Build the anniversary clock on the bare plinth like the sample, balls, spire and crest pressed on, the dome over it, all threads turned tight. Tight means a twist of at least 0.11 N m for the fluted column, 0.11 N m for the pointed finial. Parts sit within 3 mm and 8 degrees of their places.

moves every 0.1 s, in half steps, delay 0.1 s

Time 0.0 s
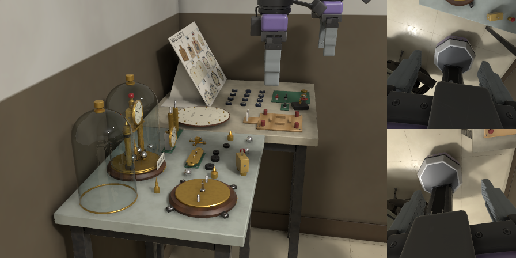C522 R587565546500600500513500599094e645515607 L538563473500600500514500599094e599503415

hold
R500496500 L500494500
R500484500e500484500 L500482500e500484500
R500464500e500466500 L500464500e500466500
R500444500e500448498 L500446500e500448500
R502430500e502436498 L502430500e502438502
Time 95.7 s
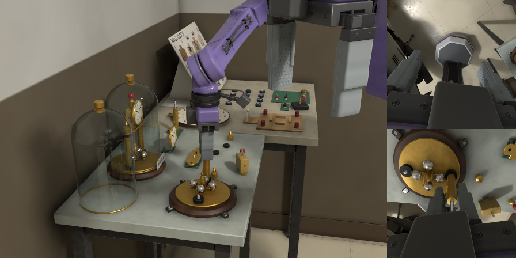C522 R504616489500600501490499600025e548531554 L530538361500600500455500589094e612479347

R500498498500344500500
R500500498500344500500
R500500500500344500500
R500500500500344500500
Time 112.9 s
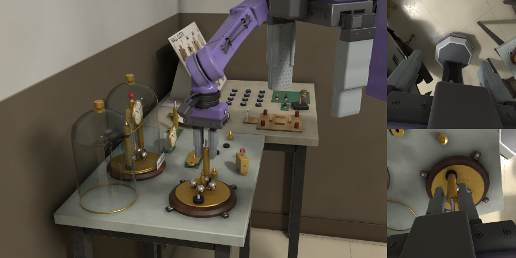C522 R504616489501600501593500464025e548531554 L530538361500600500455500589094e613479348

hold
hold
R500500500500508500500
R500500500500546500500
R500500500500590500500
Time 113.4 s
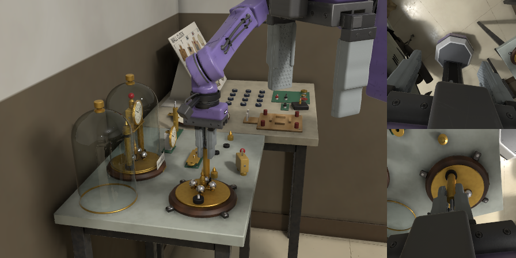C522 R504616489501600501593500464014e548531554 L530538360500600500455500589094e613479348

R500500500500628500500
R500500500500646500500
R500500500500652500500
R500500500500654500500
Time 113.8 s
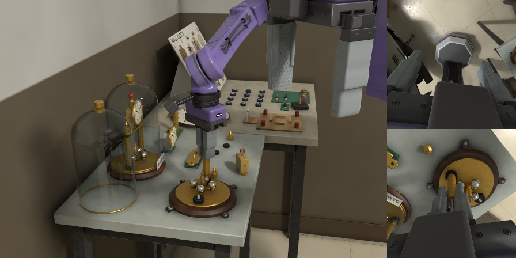C522 R504616489501600500563500422014e548531554 L530538360500600500455500589094e613479348

R500500500500656500500
R500500500500656500500
R500500500500656500500
R500498500500656500500
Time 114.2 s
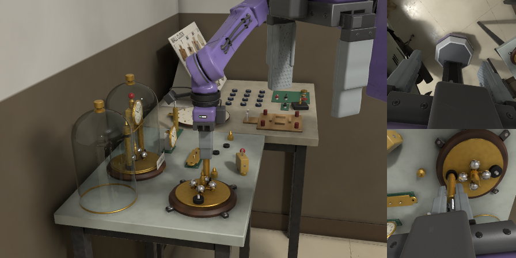C522 R504616489501600499477500403014e548531554 L530538361500600500455500589094e613479348

R500498500500656500500e502506504
R500498500500656500500
R500498500500656500500
R500498500500656500500
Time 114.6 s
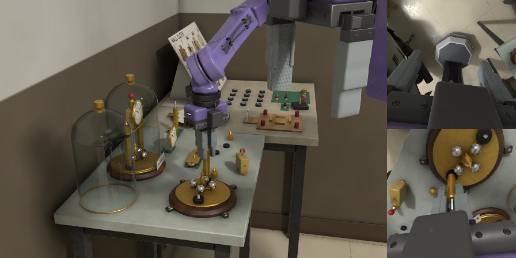C522 R504616489500600499413500450014e549531554 L530538360500600500455500589094e613479348

R498498500500656500500
R498498500500656500500
R498498500500656500500
R500498500500656500500
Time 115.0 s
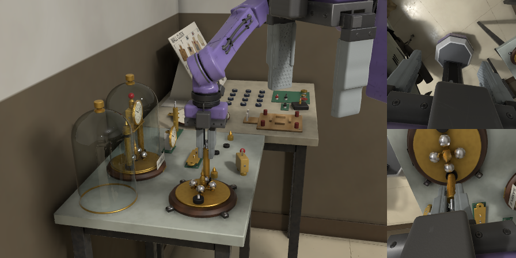C522 R504616489499600499404500529014e549531554 L530538360500600500455500589094e613479348

R500498500500654500500
R500498500500654500500e500502500 Le500498500
R500498500500656500500
R500498500500656500500
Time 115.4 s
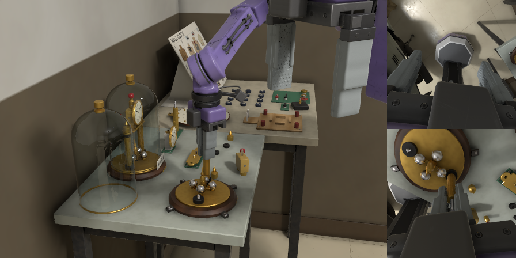C522 R504616489499600500455500589014e548531554 L530538361500600500455500589094e613479348

R500498500500656500500
R500498500500656500500
R500498500500656500500
R500498500500656500500
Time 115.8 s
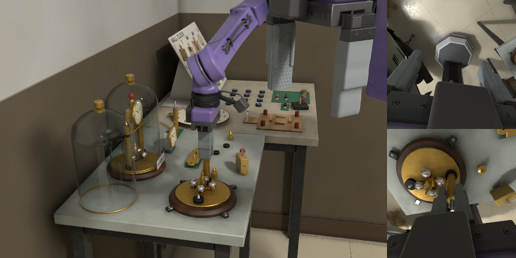C522 R504616489500600501534500594014e548530554 L530538360500600500455500589094e613479348

R500498500500656500500
R500498500500648500500
R500498500500610500500
R500498500500566500500
